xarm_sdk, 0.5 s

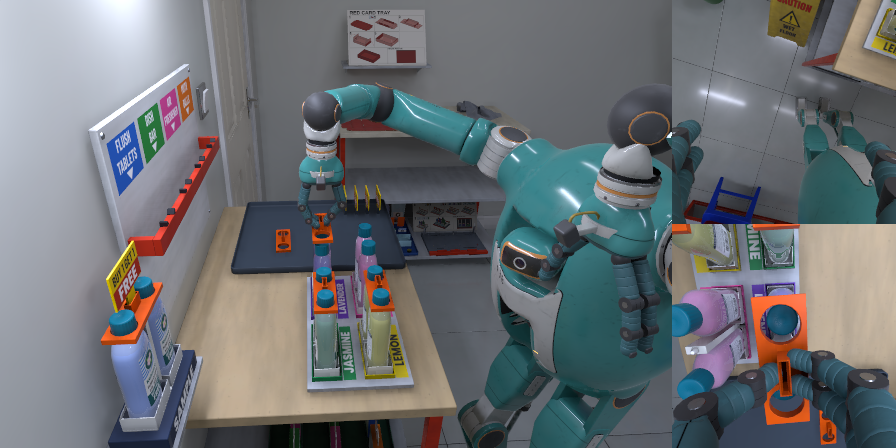R 482 -235 223, 1 -1 -100, 97 -24 2, 3, tips 0 -10 144, 12 10 146, -12 11 145. L 271 255 316, 0 0 -100, 0 -100 0, 126, tips 0 75 145, 12 -74 147, -12 -74 147. Base. Camera 714 594 676, -27 -84 -47, -95 30 0
right.set_servo_cartesian([482.1, -235.5, 222.6, 179.1, 0.5, 75.9])
right.set_gripper_position(23)
right.move_thumb(0.0, -10.2, 144.0)
right.move_index(11.5, 10.1, 145.8)
right.move_middle(-11.5, 10.5, 145.4)
left.set_servo_cartesian([270.7, 254.9, 315.8, 180.0, 0.0, 0.2])
left.set_gripper_position(850)
left.move_thumb(0.0, 75.1, 145.4)
left.move_index(11.5, -74.1, 146.5)
left.move_middle(-11.5, -74.1, 146.5)
base.move(0.0, 0.0, 0.0)

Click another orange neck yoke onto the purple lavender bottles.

right.set_servo_cartesian([481.9, -235.4, 214.3, 178.2, -0.2, 73.5])
right.set_gripper_position(0)
right.move_thumb(0.0, 8.8, 133.5)
right.move_index(11.5, -6.0, 138.2)
right.move_middle(-11.5, -4.7, 138.6)
left.set_servo_cartesian([270.4, 254.9, 316.0, 179.9, 0.0, 0.2])
